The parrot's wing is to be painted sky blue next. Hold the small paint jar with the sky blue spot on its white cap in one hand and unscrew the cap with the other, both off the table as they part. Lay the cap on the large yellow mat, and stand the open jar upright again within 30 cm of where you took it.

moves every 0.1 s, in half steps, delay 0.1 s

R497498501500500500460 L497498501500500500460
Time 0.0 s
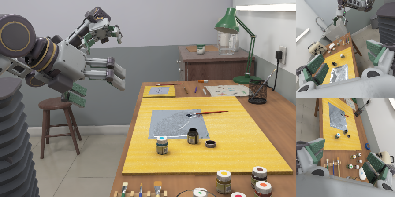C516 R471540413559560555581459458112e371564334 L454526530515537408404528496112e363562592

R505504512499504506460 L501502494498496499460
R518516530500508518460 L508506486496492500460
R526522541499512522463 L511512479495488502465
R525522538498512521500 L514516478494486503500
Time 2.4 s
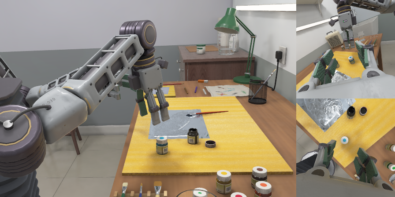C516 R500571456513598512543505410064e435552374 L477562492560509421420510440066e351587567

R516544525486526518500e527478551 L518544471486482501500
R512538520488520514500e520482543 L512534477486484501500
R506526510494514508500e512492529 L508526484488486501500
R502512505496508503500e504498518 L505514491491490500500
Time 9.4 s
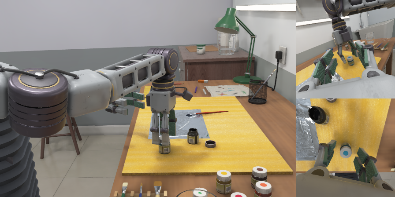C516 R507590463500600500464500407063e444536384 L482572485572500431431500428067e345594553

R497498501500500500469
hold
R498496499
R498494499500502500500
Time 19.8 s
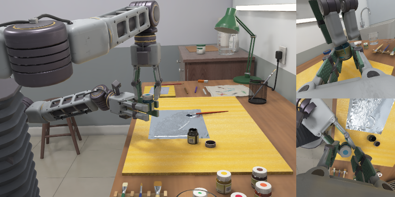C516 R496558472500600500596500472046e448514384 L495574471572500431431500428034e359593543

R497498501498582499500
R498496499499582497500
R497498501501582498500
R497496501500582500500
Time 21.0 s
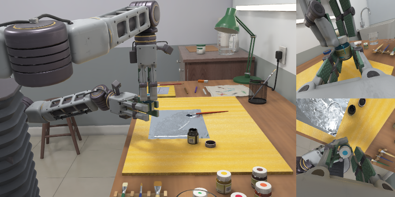C516 R496558472500600500507500400046e448513384 L495574471572500431431500428034e359593543

hold
hold
hold
R498498499500490500500
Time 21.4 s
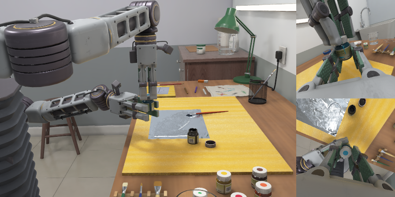C516 R496558472500600500507500400030e448513384 L495574471572501431431500428034e359593543

R498496499500464500500
R498496499500438500500
R498496499498424499500
R498496499500416500500
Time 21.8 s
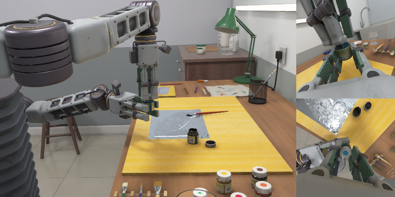C516 R496558472500600500530500405030e448513384 L495574471572501431431500428034e359593543

R498496499500414500500
R498496499500414500500
R496496498500414500500
R498496499500416500500
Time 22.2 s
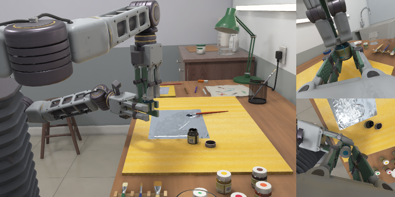C516 R496558472500600500579500439030e448513384 L495574471572501431431500428034e359593543

R498496499498416499500
R498496499498416499500
R498496499500414500500
R498496499500416500500
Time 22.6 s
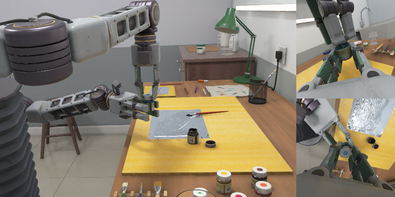C516 R496558472501600500600499496030e448513384 L495574471572501431431500428034e360593543

R498494499500420500500
R498494499498426499500
R498492499498450499500
R498490499498478499500
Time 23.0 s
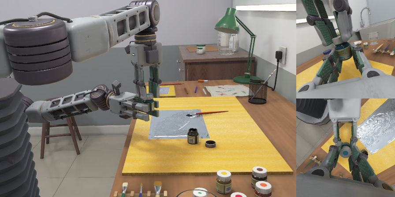C516 R496557472500600500586499551030e448513384 L495574471572501431431500428034e360593543

hold
hold
R498496499500500500500
hold
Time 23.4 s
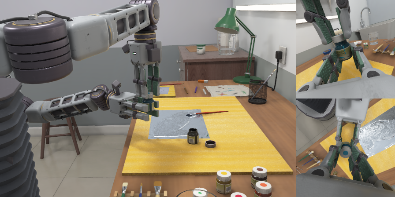C516 R496556472501600500580500560030e448512384 L495574471572501431431500428034e359593543

hold
R497488501
R498476499
R511468488500508500500
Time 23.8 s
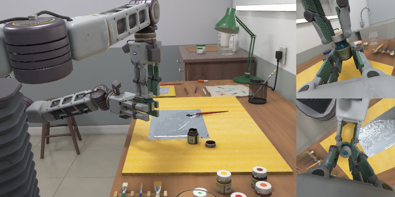C516 R496556472500600500580500560030e448512384 L495574471572501431431500428034e359593543

R527468474500518500500
R552478453500526500500
R571494438500530500500
R578518430500534500500
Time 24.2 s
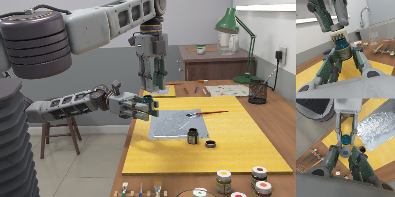C516 R502550466500600500586500550030e448509383 L495573471572500431431500428034e359593543

R574538433499534497500
R561562444499534497500
R549580456499534497500
R533596472499534497500
